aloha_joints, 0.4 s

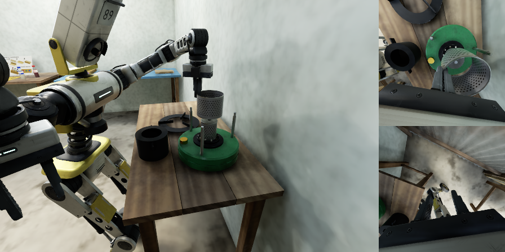R joints 57 114 -31 126 -62 104 57, 230 -410 1056, 0 0 -100, -57 -82 0, 45. L joints 117 30 -93 88 -67 101 -40, 446 120 1083, 0 0 -100, 99 -17 0, 2. Torso joints 356. Base. Camera 504 -573 1290, -12 88 -45, 99 13 -1
[2.045, 0.525, -1.632, 1.544, -1.166, 1.756, -0.695, 0.02, 1.003, 1.983, -0.545, 2.194, -1.089, 1.823, 0.992, 0.41, 0.356, 0.000, 0.000, 0.000]

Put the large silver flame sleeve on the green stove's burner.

[2.023, 0.531, -1.639, 1.562, -1.181, 1.737, -0.690, 0.00, 1.002, 1.982, -0.543, 2.194, -1.089, 1.824, 0.993, 0.41, 0.356, 0.000, 0.000, 0.000]
